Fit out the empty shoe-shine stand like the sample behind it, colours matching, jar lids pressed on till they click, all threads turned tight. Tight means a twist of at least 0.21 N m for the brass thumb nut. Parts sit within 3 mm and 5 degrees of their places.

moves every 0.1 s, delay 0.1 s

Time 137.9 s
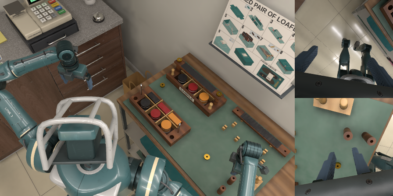C557 R603777336499600500451500413037e573738267 L426729420501600500596499473110e358687391

R534509469499515500500
R527507475500512500500
R516505485500507499500e498504498
Re500502500
hold
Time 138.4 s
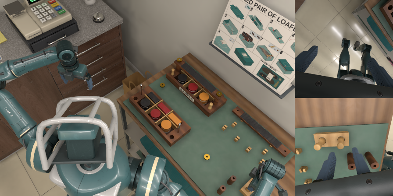C557 R617781323500600501434500425037e571739265 L426729420501600500596499473110e358687391

R500499501500500500500
hold
R500501500
R503510501
R506522502499501500500
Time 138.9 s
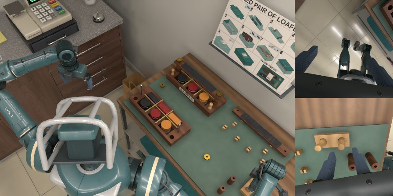C557 R617781323500600500434500425037e571738265 L426729420501600500596499473110e358687391

R505527502
R502526501e500505501
R500517500e498505498
R500506500
hold
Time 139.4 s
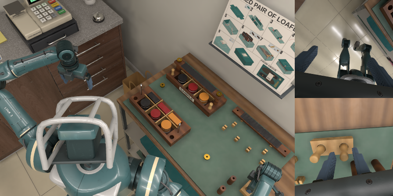C557 R619793324500600500433500426037e571739266 L426729420501600500596499473110e358687391

R500499501500500500464
R500500500
R500501500
hold
hold
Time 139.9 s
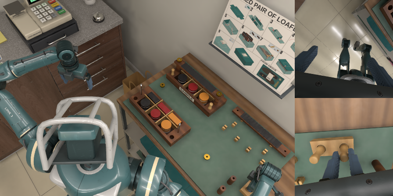C557 R619793324500600500433500426017e571739266 L426729420501600500596499473110e358687391

hold
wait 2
R500484500
R498467502
R490458510
R481458518e505490505
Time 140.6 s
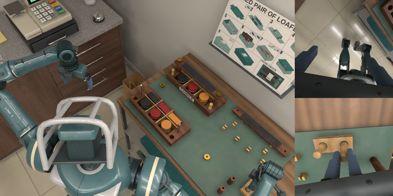C557 R618784325500600500433500426017e572738266 L426729420501600500596499473110e358687391

R473466526500500500500e506485507 Le499500500
R467474532e507484510 Le499500500
R464481535e509488513
R463485536
R462487536
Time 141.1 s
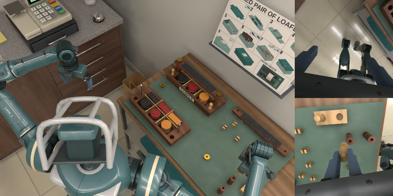C557 R603769339500600500433500426017e576731271 L426729420501600500596499473110e358687391

R462488536
R462488537
R462489537
R461490537
R461489536
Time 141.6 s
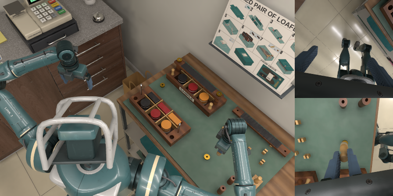C557 R582762358500600500433500426017e584731287 L426729420501600500596499473110e358687391

R462489536
R462489537e507498551
R462490537e503495552
R461490537e499492553
R461490537e495490552
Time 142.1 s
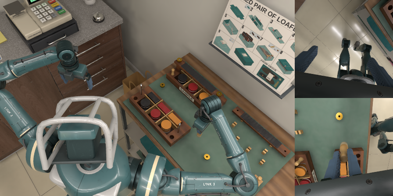C557 R558756380500600499433499426017e589729321 L426729420501600500596499473110e358687391

R461492536e491482547
R461497536e487478544
R461501537501500500500e484484544
R462506537e481491544
R462511536
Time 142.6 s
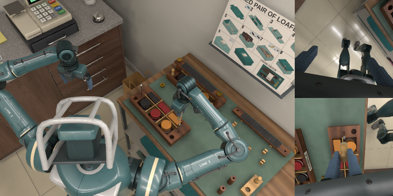C557 R538754398500600499433500426017e583722342 L426729420501600500596499473110e358687391

R462513536
R462514536
R463514536
R463514536
R462515536
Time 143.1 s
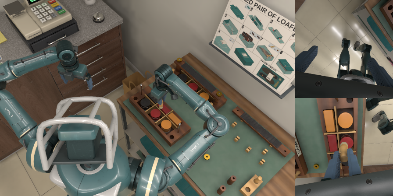C557 R517760418500600500433499426017e569721365 L426729420501600500596499473110e358687391

R462515536
R463515535
R463515536
R464517535
R467521532
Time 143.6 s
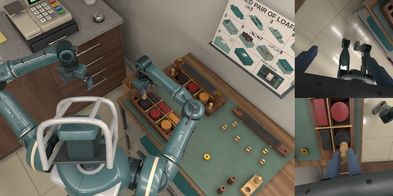C557 R494769439500600499433499426017e542724385 L426729420501600500596499473110e358687391

R479527521
R491529510
R499519504
hold
R500501500
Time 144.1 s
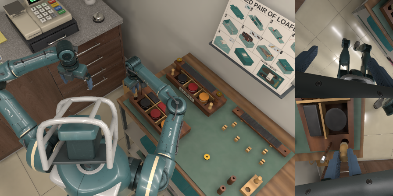C557 R486781447499600500433500426017e534730389 L426729420501600500596499473110e358687391

hold
hold
R500505498
R499510496
R499510497
R500508499
